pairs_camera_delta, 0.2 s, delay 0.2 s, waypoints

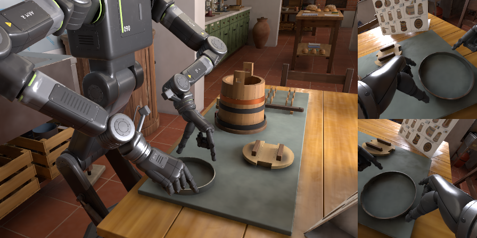R -10 170 776, 17 70 69, 92 15 -37, 71, tips 15 -12 123, 15 104 124, 6 44 74, -10 40 66, -21 39 60. L 55 107 914, -13 99 7, -92 -15 37, 70, tips 15 11 123, 15 -103 124, 6 -43 74, -10 -41 66, -21 -39 59. Base. Camera 1315, -2 -91 -41

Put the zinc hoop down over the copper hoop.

R: position x=+3 y=+13 z=+13 rotation rx=-0.6 ry=+0.0 rz=-0.1 grip=-13 thumb thumb_x=+0 thumb_y=+7 thumb_z=+2 index index_x=+0 index_y=-8 index_z=+2 middle middle_x=+0 middle_y=+0 middle_z=+0 ring ring_x=+0 ring_y=+0 ring_z=+0 little little_x=+0 little_y=+0 little_z=+0 | L: position x=-4 y=+20 z=-1 rotation rx=+0.0 ry=+0.0 rz=+0.0 grip=-11 thumb thumb_x=+0 thumb_y=-6 thumb_z=+2 index index_x=+0 index_y=+8 index_z=+2 middle middle_x=+0 middle_y=+0 middle_z=-1 ring ring_x=+0 ring_y=+0 ring_z=-1 little little_x=+1 little_y=+0 little_z=-1 | base forward=+0 left=+0 turn_left=+0.0
